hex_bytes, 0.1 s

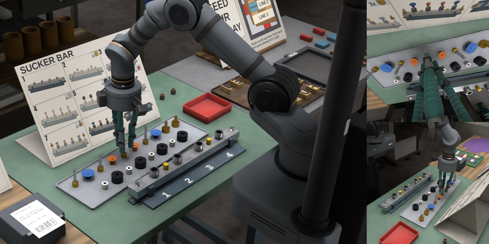R -121 997 1458, 1 100 0, 16 0 99, 26. Camera 1046, 3 53 85, 100 -5 0

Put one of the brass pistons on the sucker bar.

7F97FD807800800800CCE
